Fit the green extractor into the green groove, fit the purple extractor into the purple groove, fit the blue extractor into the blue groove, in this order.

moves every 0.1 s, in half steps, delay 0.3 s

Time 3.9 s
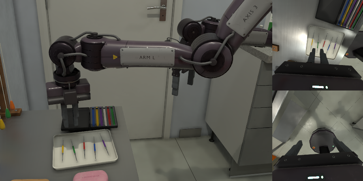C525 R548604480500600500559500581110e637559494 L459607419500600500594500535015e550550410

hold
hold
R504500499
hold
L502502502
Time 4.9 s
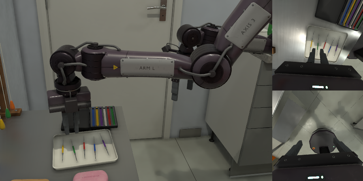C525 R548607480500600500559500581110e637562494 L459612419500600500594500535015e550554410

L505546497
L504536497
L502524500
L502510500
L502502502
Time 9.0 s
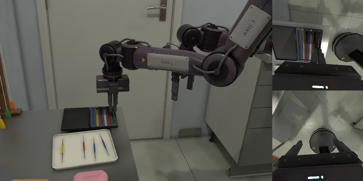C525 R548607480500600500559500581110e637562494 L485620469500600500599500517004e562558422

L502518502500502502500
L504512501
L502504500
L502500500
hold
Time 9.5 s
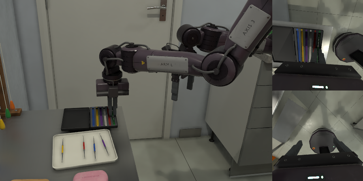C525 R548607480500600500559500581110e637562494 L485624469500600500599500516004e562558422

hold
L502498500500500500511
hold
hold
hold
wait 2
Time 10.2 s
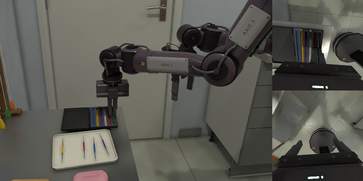C525 R548607480500600500559500581110e637562494 L484625469500600500599500516012e562558422

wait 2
L504486499
L503474495500498500500
L500466471500494500500
L498466443498492500500
L495478419500490500500
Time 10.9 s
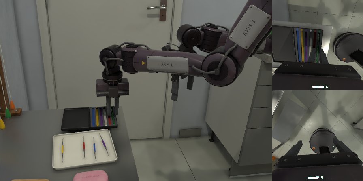C525 R548607480500600500559500581110e637562494 L484622468500600500599500516015e562558422

L494490405500488500500
L495496399500486500500
L495498399500486500500
L496500405500488500500
L497502417498490500500
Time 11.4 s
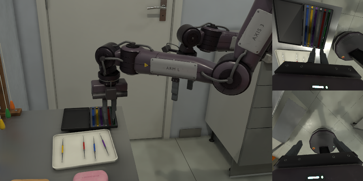C525 R548607480500600500559500581110e637562494 L483617446500600500596500527015e568561413

L497506439498494500500
L498508464
L501508484500498500500
L503504495
hold
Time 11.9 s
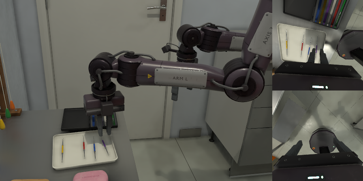C525 R548607480500600500559500581110e637562494 L481619427500600500594500534015e571562409

L502498502
hold
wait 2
L502502500
L502510500
L500518500
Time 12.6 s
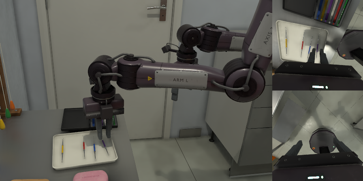C525 R548607480500600500559500581110e637562494 L481619426500600500594500534015e571562409

L500524500
L500522500
L502518502
L502510502498500500500
L502504502
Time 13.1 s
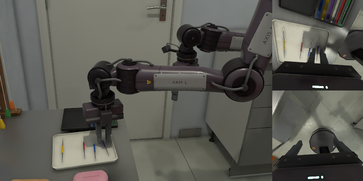C525 R548607480500600500559500581110e637562494 L481625426500600500594500534015e570562409

hold
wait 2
L502498500500500500485
hold
L502496500
hold
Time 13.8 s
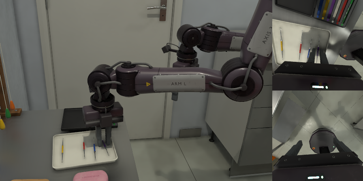C525 R548607480500600500559500581110e637562494 L481626426500600499594500534015e570562409

hold
hold
hold
L502498502
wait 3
L502486500
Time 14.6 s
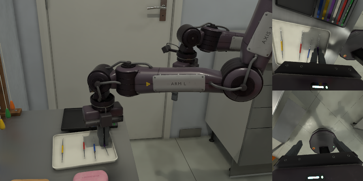C525 R548607480500600500559500581110e637562494 L481626426500600499594500534004e570562409

L503472504500502500500
L499462525500506500500
L494458550500508500500
L489470576500510500500
L487486593500512500500
L486494601500514500500
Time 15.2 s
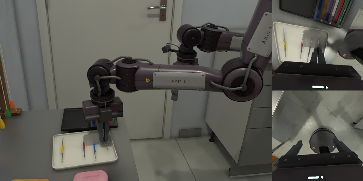C525 R548607480500600500559500581110e637562494 L480620430500600499595500532004e568561410

L486496601502514502500
L487500595502512502500
L491502584500510500500
L494506559500506500500
L497510535
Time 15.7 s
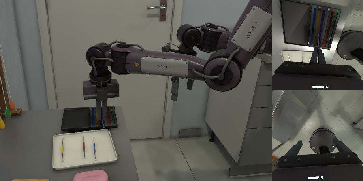C525 R548607480500600500559500581110e637562494 L476617456500600500598500520004e558557420

L499508516502502502500
L503504504
hold
hold
L502498500
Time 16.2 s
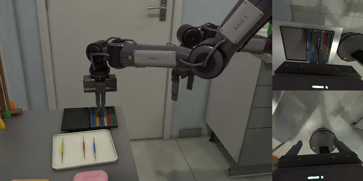C525 R548607480500600500559500581110e637562494 L474620467500600500599500516004e554554424

hold
L502498500
L502502500
L502508500
L502514502500498500500
L502518502
L502512502
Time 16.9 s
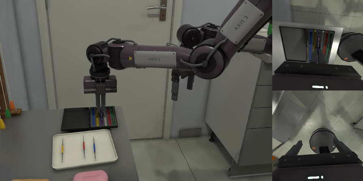C525 R548607480500600500559500581110e637562494 L474621467500600500599500516004e554553424

hold
L502498500
hold
hold
hold
L502498500500500500511
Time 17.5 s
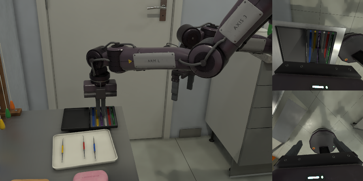C525 R548607480500600500559500581110e637562494 L474625467500600500599500517004e553553425

hold
hold
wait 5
L504484499
L503470493
L503466467
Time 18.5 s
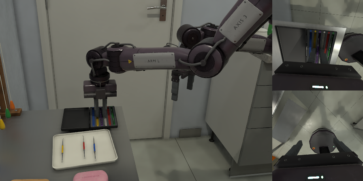C525 R548607480500600500559500581110e637562494 L474625467500600500599500517015e553553425

L503468436
L504480411500498500500
L505492399
L504498393500498500500
L502498395498496500500
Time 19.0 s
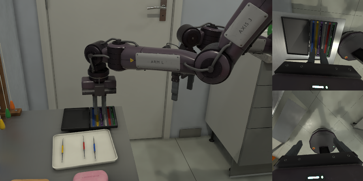C525 R548607480500600500559500581110e637562494 L474617455500600500599500517015e558557419

L503498399
L503500409
L504506432
L504508458
L502506481
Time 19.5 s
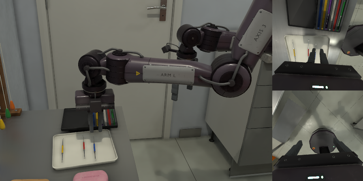C525 R548607480500600500559500581110e637562494 L475617426500600500598500519015e564560410

L503504493
hold
hold
hold
L502504500
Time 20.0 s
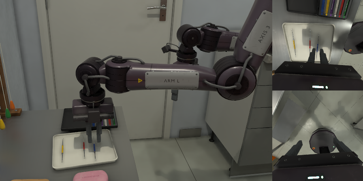C525 R548607480500600500559500581110e637562494 L475619421500600500598500519015e565560408

L502510502
L500518502
L500524500
L502522500
L502518502
L502510502
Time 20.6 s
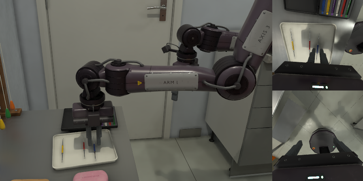C525 R548607480500600500559500581110e637562494 L475624420500600499598500519015e564560408

hold
L502500500
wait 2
L502498500502500500485
hold
L502496502
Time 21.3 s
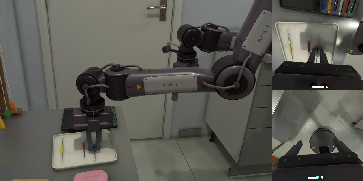C525 R548607480500600500559500581110e637562494 L475626421500600500598500519015e564560408

hold
hold
hold
hold
L502498500
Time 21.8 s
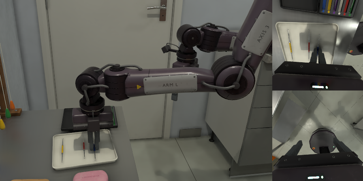C525 R548607480500600500559500581110e637562494 L475626421500600500598500519004e564560408

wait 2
L502484500
L501470506
L500460531
L494458559
L489470584498502500500
L486488599
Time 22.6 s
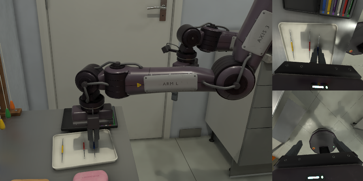C525 R548607480500600500559500581110e637562494 L474622422500600501598500519004e564560409

L485496605500502500500
L486498607
L487498603502504502500
L489500592
L492506569
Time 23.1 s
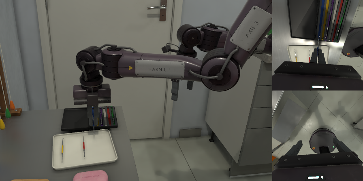C525 R548607480500600500559500581110e637562494 L470617447501600499598500518004e554555418

L497510544
L502510518500500500500
L503504505
L502500500
hold
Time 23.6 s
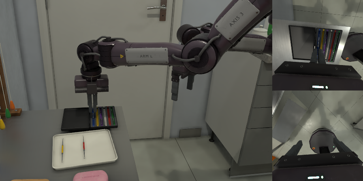C525 R548607480500600500559500581110e637562494 L467620466500600500599500516004e547550426

hold
L504502499
L504508499
L504516499
L502516500
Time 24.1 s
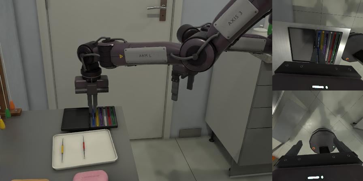C525 R548607480500600500559500581110e637562494 L467621466500600500599500516004e547549426

L502510500
L502504500
hold
hold
hold
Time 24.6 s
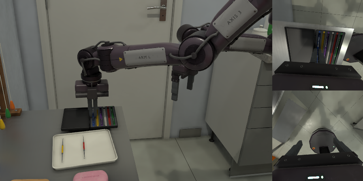C525 R548607480500600500559500581110e637562494 L467624466500600500599500516004e546549426

L502496500500500500511
hold
hold
L504498501
hold
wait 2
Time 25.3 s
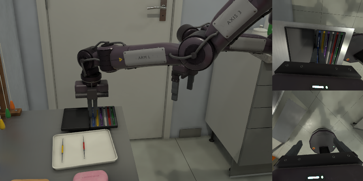C525 R548607480500600500559500581110e637562494 L467624466500600500599500516009e546549426

hold
L504486499
L504470499500500502540
L507448496500500502540
L515428493500500500540
L526414488500500500540
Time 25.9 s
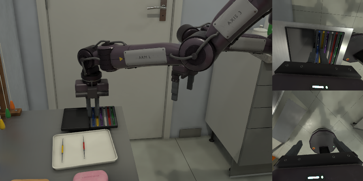C525 R548607480500600500559500581110e637562494 L467622466500600500599500516015e548550425

L534410485498500498527
L534420485
L530438488
L521460492500500500500
L512478498
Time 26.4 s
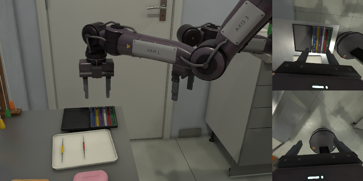C525 R548607480500600500559500581110e637562494 L474600463500600500599500516060e555555422

L506490499
hold
hold
hold
hold
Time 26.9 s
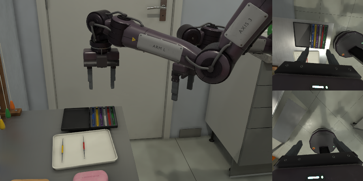C525 R548607480500600500559500581110e637562494 L476594462500600500599500516060e556556421

hold
hold
hold
hold
hold
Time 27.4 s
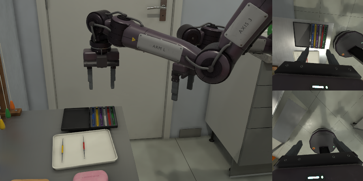C525 R548607480500600500559500581110e637562494 L476594462500600500599500516060e556556421

hold
hold
hold
hold
hold
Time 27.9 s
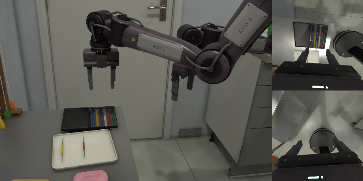C525 R548607480500600500559500581110e637562494 L476594462500600500599500516060e556556421

done
